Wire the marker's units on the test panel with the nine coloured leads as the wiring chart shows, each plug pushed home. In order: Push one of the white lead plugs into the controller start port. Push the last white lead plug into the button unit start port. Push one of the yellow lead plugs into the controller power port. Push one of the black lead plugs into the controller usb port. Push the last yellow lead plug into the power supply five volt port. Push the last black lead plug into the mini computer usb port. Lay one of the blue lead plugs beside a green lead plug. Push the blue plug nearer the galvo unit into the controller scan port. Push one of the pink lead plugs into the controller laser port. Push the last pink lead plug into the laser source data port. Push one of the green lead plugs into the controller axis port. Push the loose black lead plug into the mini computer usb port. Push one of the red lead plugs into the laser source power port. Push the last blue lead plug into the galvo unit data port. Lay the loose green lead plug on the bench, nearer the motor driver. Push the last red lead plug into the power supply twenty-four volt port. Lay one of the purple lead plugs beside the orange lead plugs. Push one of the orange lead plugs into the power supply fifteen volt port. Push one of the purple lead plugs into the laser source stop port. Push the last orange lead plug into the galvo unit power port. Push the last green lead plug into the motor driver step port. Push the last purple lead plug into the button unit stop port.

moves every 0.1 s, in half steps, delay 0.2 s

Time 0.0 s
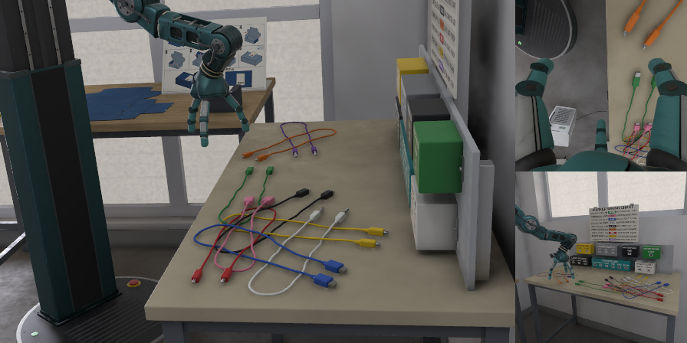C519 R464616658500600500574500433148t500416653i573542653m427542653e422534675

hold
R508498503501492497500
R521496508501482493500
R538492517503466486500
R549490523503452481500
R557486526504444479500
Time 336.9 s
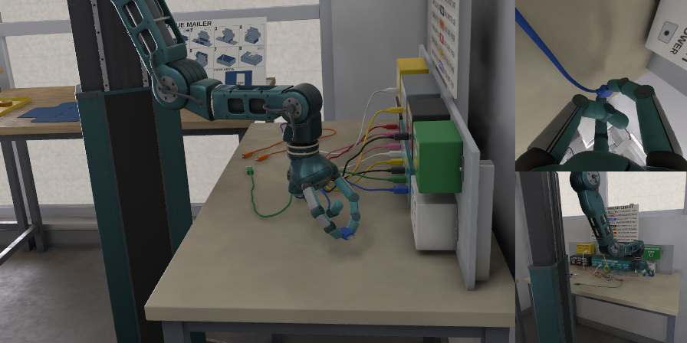C519 R530630529543576452552435444026t500529607i517510653m486508650e456568577

R553506564500436500500
R566510559497434499500
R572514552497438497500
R563512541497448497500
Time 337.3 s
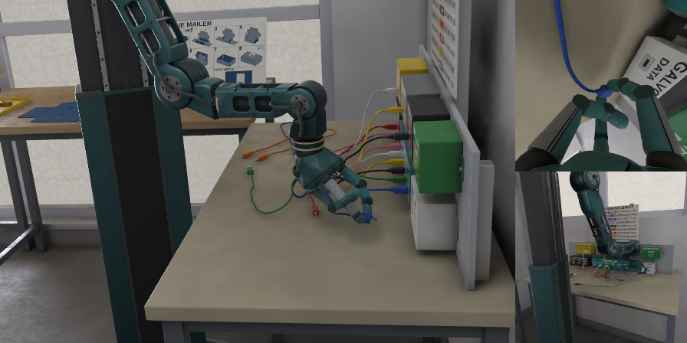C519 R542631544561576476571435474026t500529607i517510653m486508650e460567579

R546508531499462498500
R525504518499476498500
R513502510500488500500
R506500504500494500500
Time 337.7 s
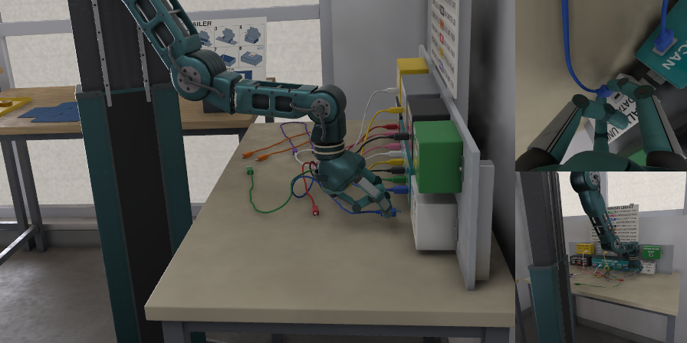C519 R552633551566575494575434497026t500529607i517510653m486508650e467563577

hold
hold
hold
hold
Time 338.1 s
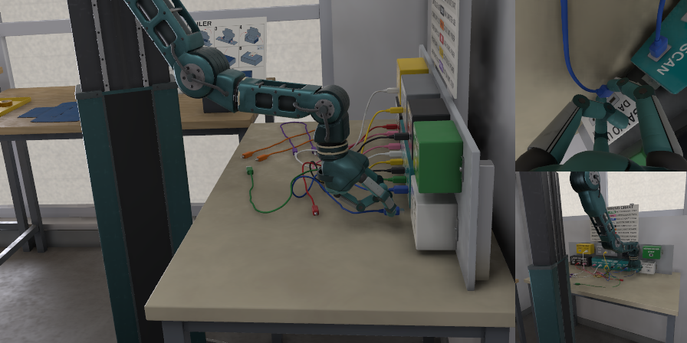C519 R553633552566575496575434499026t500529607i517510653m486508650e468563577

R499498498
R501498493
R502496490
R502496490
R502496490
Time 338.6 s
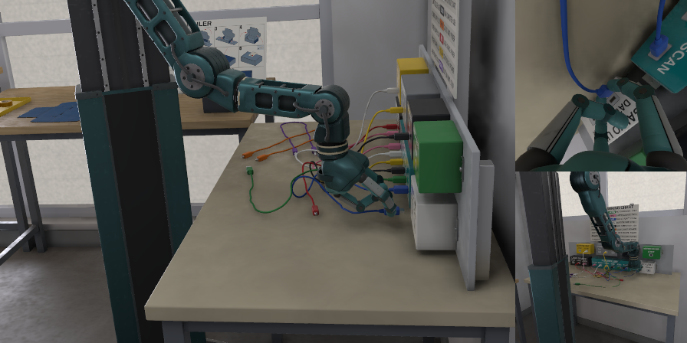C519 R553632551566575496575433499026t500529607i517510653m486508650e469562576

R503496488
R503494488
R502494490
R503496492
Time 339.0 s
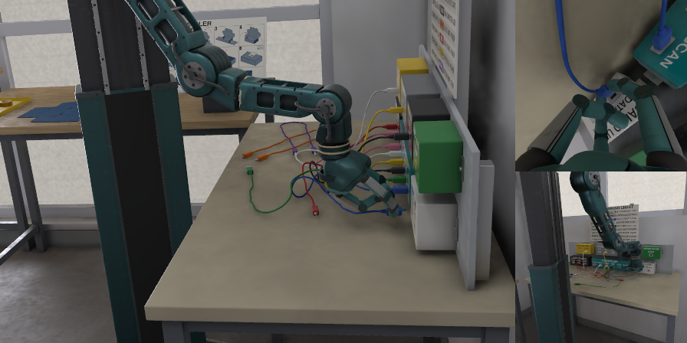C519 R554632548566575496575434499026t500529607i517510653m486508650e470561575

R506500493
R508500494
R509500496
R509498496500498500500
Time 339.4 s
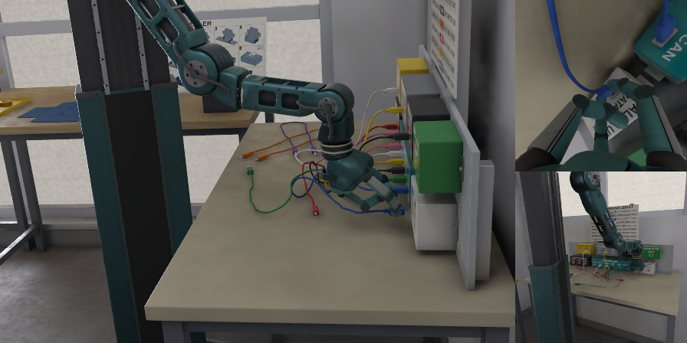C519 R555631547566575496575434499026t500529607i517510653m486508650e471560574

R510500498
R510500498
R511498500
R511498500
